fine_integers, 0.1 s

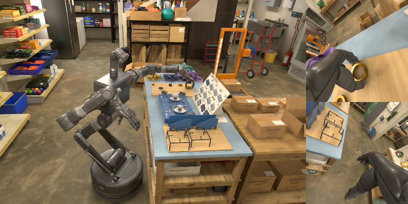R 391 -401 243, 0 0 -100, 99 17 0, 96, tips 15 -12 123, 21 106 124, 4 106 125, -13 107 122, -28 104 102. L 451 732 24, 0 0 -100, -70 -72 0, 51, tips 15 -15 124, 24 -81 125, 6 -81 125, -10 -40 64, -21 -39 58. Base. Camera 919 -1264 962, -35 80 -49, 91 42 3
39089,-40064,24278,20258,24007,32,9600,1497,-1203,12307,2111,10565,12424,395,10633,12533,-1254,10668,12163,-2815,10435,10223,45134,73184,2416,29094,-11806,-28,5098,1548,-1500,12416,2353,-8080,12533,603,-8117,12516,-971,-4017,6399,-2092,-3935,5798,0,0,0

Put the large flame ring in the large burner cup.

39086,-40072,24280,20257,24005,30,9600,1492,-1200,12307,2113,10562,12425,393,10631,12533,-1256,10666,12164,-2816,10434,10224,45108,72961,3511,29038,-11929,-27,3598,1640,-3255,12125,2252,-7079,12444,603,-7214,12325,-971,-4024,6102,-2021,-3944,5585,-1,-10,0
